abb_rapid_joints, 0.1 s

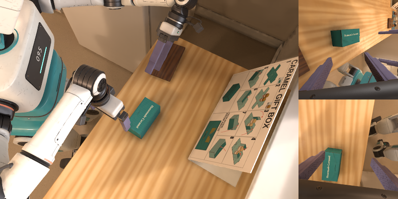R joints 134 41 -112 116 -57 84 9, 366 -159 175, 0 0 -100, -85 53 0, 128. L joints 78 15 -49 52 109 -108 16, 507 32 163, -41 -65 -64, -29 -58 76, 90. Torso joints 310. Base. Camera 526 -416 925, -4 39 -92, 100 3 -3
T_ROB_R: MoveAbsJ [134.5,40.5,-112.4,115.8,-57.0,84.2,9.2], vmax, fine, tool0;
T_ROB_R: g_MoveTo 128.0;
T_ROB_L: MoveAbsJ [78.2,15.2,-48.8,51.8,108.6,-108.0,16.0], vmax, fine, tool0;
T_ROB_L: g_MoveTo 89.8;
Set_torso [309.5];
Set_base [0.0,0.0,0.0];

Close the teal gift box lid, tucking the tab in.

Stop;
